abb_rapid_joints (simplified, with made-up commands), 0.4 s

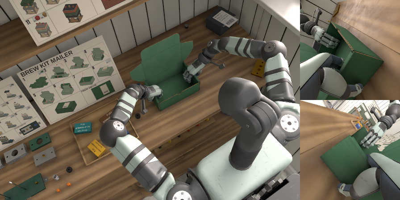R joints 104 41 49 73 17 -49 -119, 558 -197 869, 6 17 -98, 3 99 17, 24, tips 12 22 104, 18 58 105, 4 58 105, -10 58 102. L joints 110 18 47 80 13 -27 -104, 567 21 887, 21 0 -98, 4 100 1, 24, tips 13 -20 104, 18 -57 105, 4 -57 105, -11 -58 102. Torso joints 698. Base. Camera -81 284 2030, 49 -18 -85, -53 -84 -13
T_ROB_R: MoveAbsJ [103.9,41.1,48.6,73.3,17.1,-49.4,-119.4], v10, fine, tool0;
T_ROB_R: g_MoveTo 23.6;
T_ROB_R: Set_thumb [12.0,21.8,104.2];
T_ROB_R: Set_index [17.8,57.8,105.4];
T_ROB_R: Set_middle [3.8,58.3,104.9];
T_ROB_R: Set_ring [-10.1,58.1,101.8];
T_ROB_L: MoveAbsJ [110.3,17.5,46.8,80.5,13.4,-27.4,-103.9], v10, fine, tool0;
T_ROB_L: g_MoveTo 24.3;
T_ROB_L: Set_thumb [12.6,-20.5,104.4];
T_ROB_L: Set_index [17.8,-57.5,105.3];
T_ROB_L: Set_middle [3.9,-57.2,104.8];
T_ROB_L: Set_ring [-10.7,-58.2,102.3];
Set_torso [698.4];
Set_base [0.0,0.0,0.0];

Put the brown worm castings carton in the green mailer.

T_ROB_R: MoveAbsJ [112.7,43.3,47.4,78.1,20.5,-51.2,-116.8], v150, fine, tool0;
T_ROB_R: g_MoveTo 23.8;
T_ROB_R: Set_thumb [12.2,22.2,104.2];
T_ROB_R: Set_index [17.9,57.7,105.4];
T_ROB_R: Set_middle [3.8,58.9,104.9];
T_ROB_R: Set_ring [-10.1,58.1,101.7];
T_ROB_L: MoveAbsJ [117.0,20.5,47.5,84.8,15.3,-28.9,-100.6], v150, fine, tool0;
T_ROB_L: g_MoveTo 28.4;
T_ROB_L: Set_thumb [12.6,-18.5,104.4];
T_ROB_L: Set_index [17.8,-60.0,105.3];
T_ROB_L: Set_middle [2.9,-60.2,104.8];
T_ROB_L: Set_ring [-10.7,-60.7,102.3];
